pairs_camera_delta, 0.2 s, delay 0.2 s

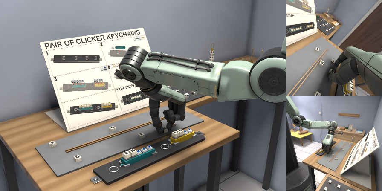R 67 96 985, 1 93 38, 79 -23 56, 6, tips 19 38 148, 21 75 151, 8 52 89, -14 49 79. Base. Camera 486, 0 -93 -38

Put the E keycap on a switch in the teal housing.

position x=-1 y=+2 z=+1 rotation rx=-0.1 ry=+0.0 rz=+0.0 grip=-6 thumb thumb_x=+0 thumb_y=+7 thumb_z=+1 index index_x=+1 index_y=-9 index_z=-1 middle middle_x=+0 middle_y=+0 middle_z=+0 ring ring_x=+0 ring_y=+0 ring_z=+0 | base forward=+0 left=+0 turn_left=+0.0
